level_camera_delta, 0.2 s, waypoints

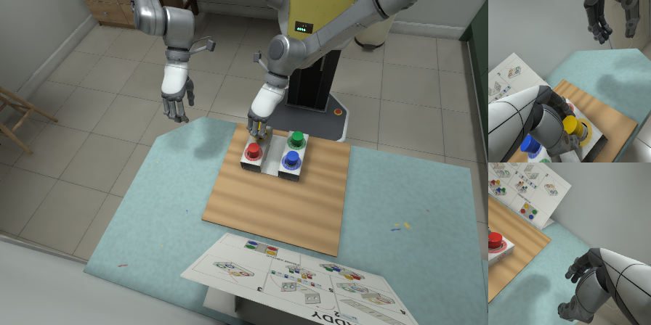R -217 607 543, 0 100 0, -31 0 -95, 48, tips 13 19 134, 25 83 136, 7 83 136, -11 83 131. L 4 664 509, 1 100 -1, 55 0 84, 29, tips 15 -28 134, 25 -74 136, 6 -73 135, -11 -68 131. Base. Camera 1524, -6 86 50, 100 7 0

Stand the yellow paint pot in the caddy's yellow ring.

R500500500500500500499t500500500m500499500r500500500 L500512500500500500486t500499500i500501500m500501500r500499500 B500500500
